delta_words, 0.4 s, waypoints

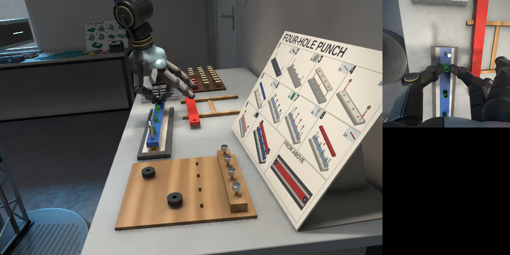R -131 285 921, 10 97 24, 99 -11 1, 9, tips 0 -17 175, 30 114 165, 0 15 178, -30 109 170. Base. Camera 360, -3 40 91, 100 8 0

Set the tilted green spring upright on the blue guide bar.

R up 5 cw 1 close 9t500504498i500487508m500493497r500499500 B500500500
